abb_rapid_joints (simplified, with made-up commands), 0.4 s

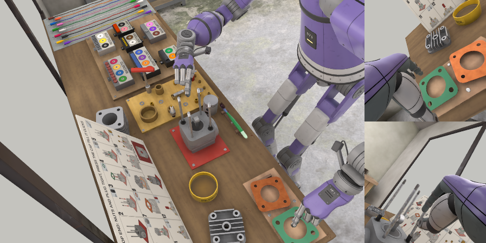R joints 22 37 -15 109 118 -37 -79, 449 -78 167, 40 70 -59, 29 51 81, 6, tips 15 32 124, 16 62 125, 6 44 74, -10 40 66. L joints -13 35 31 126 40 -65 -1, 324 408 66, 0 10 -99, -100 0 0, 72, tips 15 12 123, 15 -106 124, 6 -43 74, -10 -40 66. Torso joints 465. Base. Camera 678 537 891, -18 -57 -80, -89 43 -11
T_ROB_R: MoveAbsJ [21.9,36.9,-15.0,109.4,117.8,-37.2,-79.4], v10, fine, tool0;
T_ROB_R: g_MoveTo 6.1;
T_ROB_R: Set_thumb [14.9,31.5,124.1];
T_ROB_R: Set_index [15.6,61.5,125.2];
T_ROB_R: Set_middle [6.1,43.7,74.4];
T_ROB_R: Set_ring [-10.1,40.3,66.1];
T_ROB_L: MoveAbsJ [-12.8,35.0,30.6,126.5,39.9,-64.6,-1.0], v10, fine, tool0;
T_ROB_L: g_MoveTo 71.9;
T_ROB_L: Set_thumb [15.0,12.4,122.9];
T_ROB_L: Set_index [15.5,-105.6,123.6];
T_ROB_L: Set_middle [6.3,-43.4,74.4];
T_ROB_L: Set_ring [-9.9,-40.0,66.0];
Set_torso [465.5];
Set_base [0.0,0.0,0.0];

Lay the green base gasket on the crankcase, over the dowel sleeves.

T_ROB_R: MoveAbsJ [21.9,36.8,-15.0,109.3,117.8,-37.3,-79.5], v10, fine, tool0;
T_ROB_R: g_MoveTo 6.7;
T_ROB_R: Set_thumb [14.8,31.4,124.1];
T_ROB_R: Set_index [14.8,62.8,125.6];
T_ROB_R: Set_middle [6.0,43.5,74.3];
T_ROB_R: Set_ring [-10.0,40.3,66.2];
T_ROB_L: MoveAbsJ [-14.4,33.9,32.3,123.4,42.2,-61.6,-5.2], v60, fine, tool0;
T_ROB_L: g_MoveTo 48.7;
T_ROB_L: Set_thumb [15.1,-3.5,124.2];
T_ROB_L: Set_index [15.5,-87.9,121.9];
T_ROB_L: Set_middle [5.4,-43.3,74.5];
T_ROB_L: Set_ring [-9.8,-39.7,65.7];
Set_base [0.1,0.0,0.0];
